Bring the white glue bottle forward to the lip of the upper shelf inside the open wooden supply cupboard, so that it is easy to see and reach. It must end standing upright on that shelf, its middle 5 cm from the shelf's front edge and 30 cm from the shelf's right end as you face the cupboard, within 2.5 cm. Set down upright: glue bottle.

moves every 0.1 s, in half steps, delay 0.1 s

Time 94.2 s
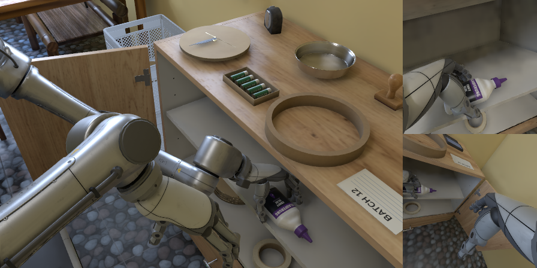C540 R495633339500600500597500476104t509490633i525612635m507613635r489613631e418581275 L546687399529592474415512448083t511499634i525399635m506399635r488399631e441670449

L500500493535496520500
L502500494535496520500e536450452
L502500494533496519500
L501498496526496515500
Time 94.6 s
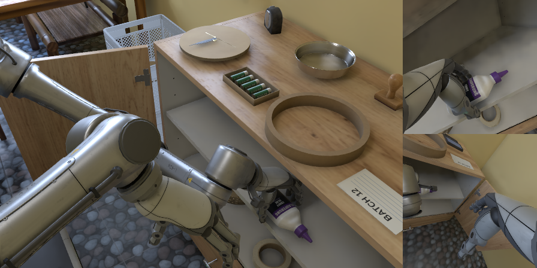C540 R495633339500600500597500476104t509490633i525612635m507613635r489613631e418581275 L546688399513599502415512448083t511499634i525399635m506399635r488399631e450658437

L499498497520498510500
L498498499510500507500
L498498499503500502500
hold
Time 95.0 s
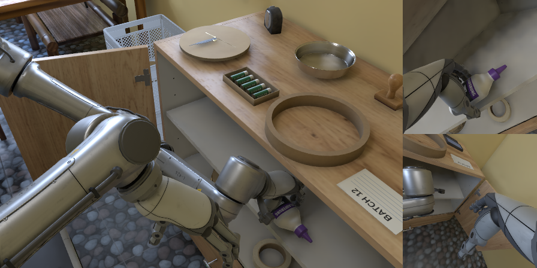C540 R495633339500600500597500476104t509490633i525612635m507613635r489613631e418581275 L546688399506599514415512449083t511499634i525399635m506399635r488399631e452654433

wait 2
Li499501500r500501500
Lt501497500i499504500m500504500r500504500
Lt501496500i500505500m500505500r500505500
Lt501496500i500505500m500505500r500505500
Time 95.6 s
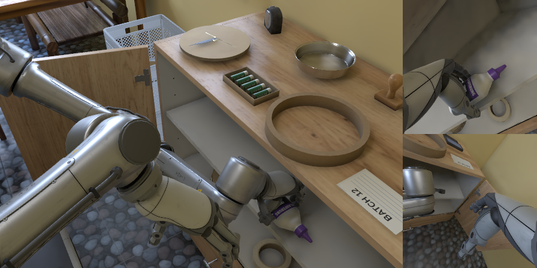C540 R495633339500600500597500476104t509490633i525612635m507613635r489613631e418581275 L546688399506599514415513449079t511497634i525402635m506401635r488401631e452654433

Lt501495500i500505500m500505500r500505500
Lt501495500i500505500m500505500r500505500
Lt501495500i500505500m500505500r500505500
Lt501496500i500505500m500505500r500505500
